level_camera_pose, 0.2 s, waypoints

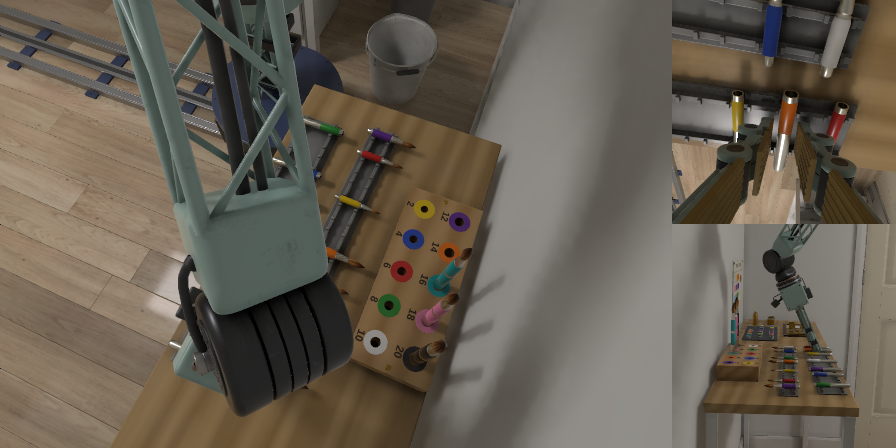R -179 589 94, -39 91 16, -38 0 -92, 25. Camera 1427, -1 92 39, 100 1 0
R455647274461591516462500408025

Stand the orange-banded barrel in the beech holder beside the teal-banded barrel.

R455647274461591516462500408000
